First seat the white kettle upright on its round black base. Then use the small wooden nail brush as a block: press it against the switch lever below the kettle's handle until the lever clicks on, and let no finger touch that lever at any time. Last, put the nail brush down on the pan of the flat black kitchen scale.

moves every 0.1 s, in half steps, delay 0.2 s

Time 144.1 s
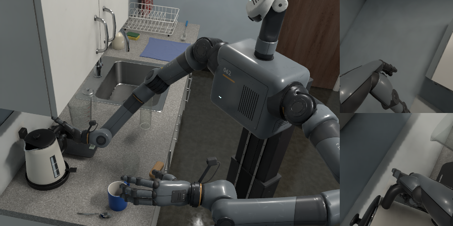C538 R392751524420491441440511580000t568595578i524543578m506535557r487541565e502702566 L496681408424527559565535568096t517513622i529394623m506393625r482393621e632659384

hold
R500500508
hold
hold
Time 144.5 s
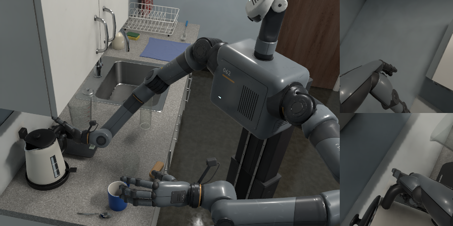C538 R392751524420491441441511580000t568595578i524543578m506535557r487541565e502702567 L496681407424527559565535568096t517513622i529394623m506393625r482393621e632659384

hold
R500496502496500500500
hold
R500498500
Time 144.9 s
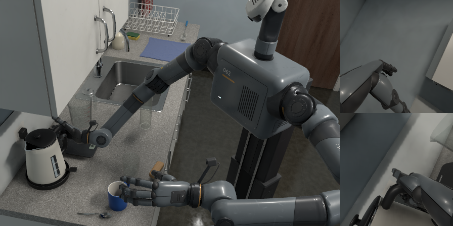C538 R392751525420490441441510580000t568595578i524543578m506535557r487541565e502702567 L496681407424527559565535567096t517513622i529394623m506393625r482393621e632659384

hold
R502500500502500498500i500500496m500501499r500501497
Ri500507507m500503518r500504512
R500500502i502523521m500520541r499521533 L500500502
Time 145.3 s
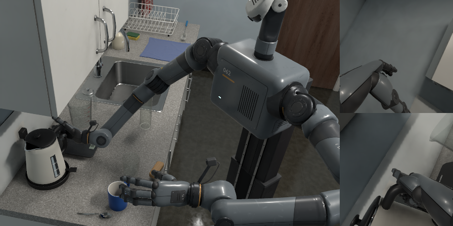C538 R392751525420490441441510580000t569595578i524543578m506535557r487541565e502702566 L496681408424527559565535567096t517513622i529394623m506393625r482393621e631659384

Ri503535525m500547550r498536538 L500500502
Ri502532518m500550537
R500502496i502519507m500530514
Ri501508501m500513503r499509502
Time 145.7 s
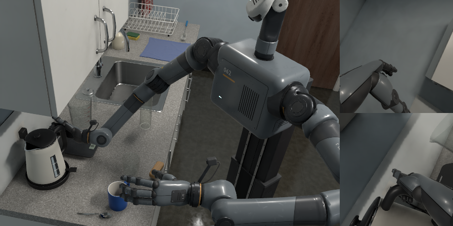C538 R392751525419491441441510580000t567595579i526568601m506561604r485564601e502702567 L496681408424527559565535567096t517513622i529394623m506393625r482393621e631660384

hold
hold
hold
R500504498502496498500t499500500
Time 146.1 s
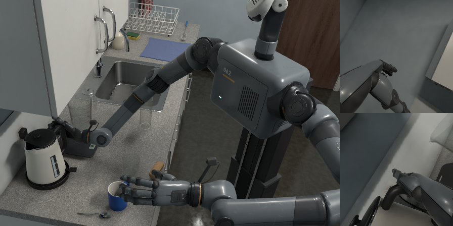C538 R392751525420491441441510580000t567595579i527581604m506584611r484579605e502702567 L496681408424527559565535568096t517513622i529394623m506393625r482393621e631660384

R502506502504492494500
R506508502503486490500
R508508504501480488500t499500501
R510508507501478486500
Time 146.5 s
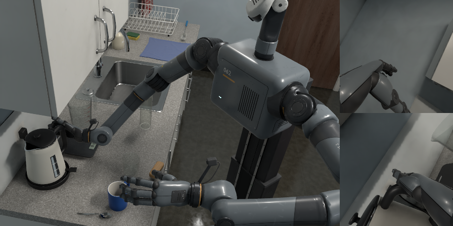C538 R393752525422495438437511577000t567595579i527581604m506584611r484579605e502701569 L496681408424527559565535568096t517513622i529394623m506393625r482393621e632660384

R511506513503478484500
R513500523507480484500
R518496535511482485500t501500499 L502498500
R524484547513488487500
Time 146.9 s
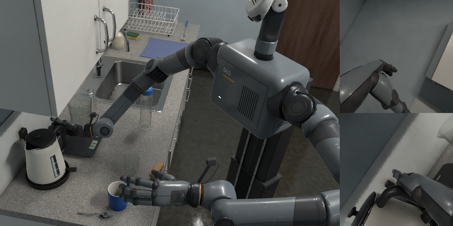C538 R395754526433505426427517567000t566595580i527581604m506584611r484579605e501695577 L496681408424527559565535568096t517513622i529394623m506393625r482393621e631660384

R529470553513494489500
R529464555511496489500 L502500500
R529466551512498491500
R522472537510500493500
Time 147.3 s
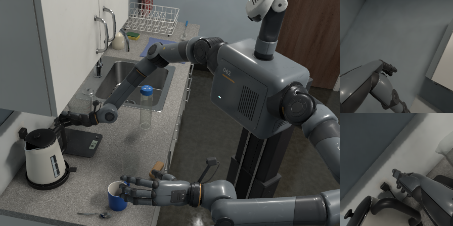C538 R401751537440518422425518563000t567595579i527581604m506584611r484579605e502683591 L496681408424527559565535567096t517513622i529394623m506393625r482393621e632659384

R515482523506500496500
R507490512 L498500498
hold
hold
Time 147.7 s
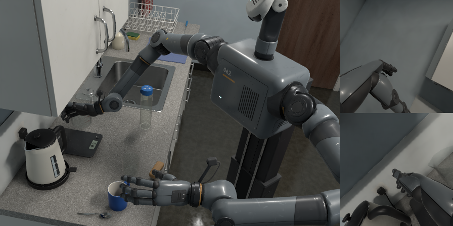C538 R406746545441526424426518564000t567595579i527581604m506584611r484579605e505672599 L496681408424527559565535567096t517513622i529394623m506393625r482393621e632659384

hold
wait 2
R500502500
R496504500
hold
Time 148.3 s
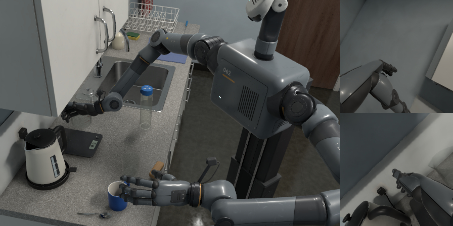C538 R406746545441526424425518564000t567595579i527581604m506584611r484579605e505671599 L496681408424527559565535568096t517513622i529394623m506393625r482393621e632659384

hold
hold
hold
Rt503497502i500501503
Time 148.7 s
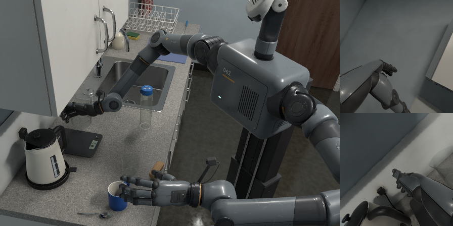C538 R405746545441526424425518564000t567595579i527581604m506584611r484579605e505672599 L496681408424527559565535568096t517513622i529394623m506393625r482393621e631659384

Rt512475517i500506513m500504504r501494499
Rt504444535i501518518m500509508r502478490
Rt474417542i502523514m500515510r503466475
Rt446416529i501516506m500518509r502469466
Rt447442512i500506502r501481475
